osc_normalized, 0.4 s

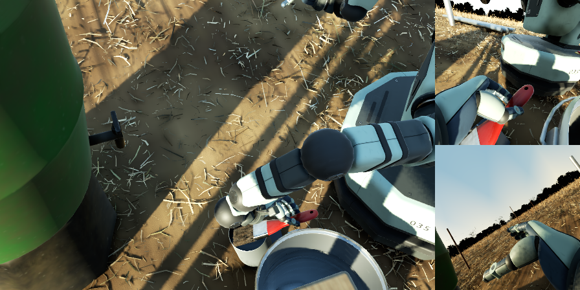R 543 -96 466, 62 78 4, 75 -61 26, 81, tips 13 -10 103, 18 89 104, 3 90 105, -11 90 102. L 281 364 195, -81 -8 -58, -19 97 12, 20, tips 17 -18 105, 13 -53 105, 4 -49 104, -10 -45 100. Camera 246 921 1194, 24 -54 -81, -90 -43 2

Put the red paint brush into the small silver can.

[0.000, -0.001, 0.000, 0.000, 0.000, 0.000, -1.00, 0.000, 0.000, 0.000, 0.000, 0.000, 0.000, 0.000, 0.000, 0.000, 0.000, 0.000, 0.000, 0.004, 0.000, -0.146, 0.016, -0.027, 0.003, 0.90, -0.015, 0.002, -0.006, 0.000, 0.000, 0.000, 0.000, 0.000, 0.000, -0.001, -0.007, 0.009]
